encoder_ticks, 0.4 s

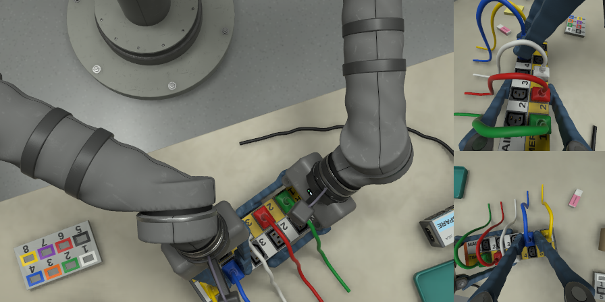R joints 73 8 -80 49 80 -74 53, 764 -40 90, 41 9 -91, 22 -98 0, 20. L joints 61 9 -59 32 116 -65 117, 734 25 29, 22 -68 -70, -97 -20 -12, 76. Camera 690 -19 854, -12 5 -99, 38 93 0
2882,2134,1133,2610,2961,1204,2651,20,2738,2153,1374,2412,3362,1307,3375,76

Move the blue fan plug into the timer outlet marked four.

2878,2191,1125,2734,2958,1163,2729,0,2724,2153,1374,2412,3351,1330,3350,68
